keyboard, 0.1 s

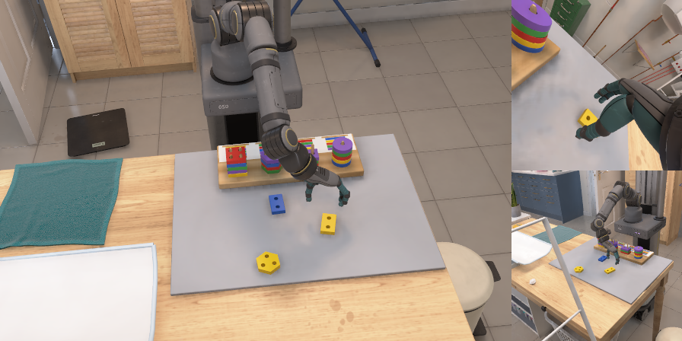R 116 994 896, -1 100 1, 99 1 -12, 63, tips 13 1 105, 18 77 106, 4 77 106. Base. Camera 1813, -4 70 71, 100 5 0

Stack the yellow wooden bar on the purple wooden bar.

> d1 f6 s6 e1
